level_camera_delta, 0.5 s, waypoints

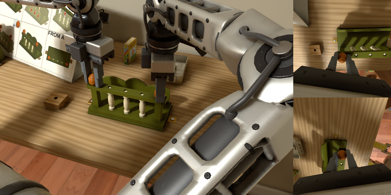R 39 362 465, 1 100 0, -2 0 -100, 26. L -129 363 518, -1 100 0, 84 1 -54, 26. Base. Camera 471, 1 63 78, 100 -2 0

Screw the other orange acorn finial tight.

R500500500500537500511 L500500500499637499475 B499500500
